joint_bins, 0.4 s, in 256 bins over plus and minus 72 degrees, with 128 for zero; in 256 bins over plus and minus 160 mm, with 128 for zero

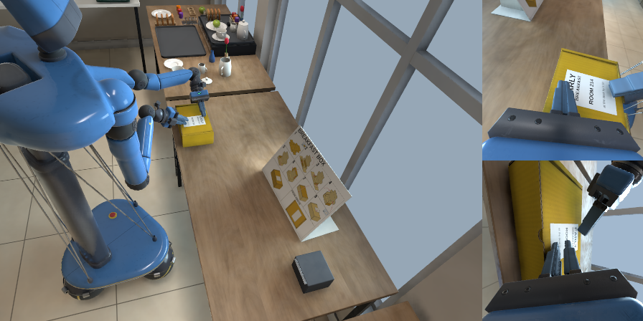R joints -41 2 118 -46 -83 136, 518 -44 880, 81 -23 -53, 51 -14 85, 11. L joints -12 60 25 52 -99 75, 626 -75 882, -37 -72 -59, -88 47 -2, 0. Torso joints 567. Base. Camera -327 -1016 1971, 56 39 -73, 65 -76 9

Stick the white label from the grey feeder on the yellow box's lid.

132 132 142 132 115 114 139 129 121 161 132 113 145 109 128 128 128 128
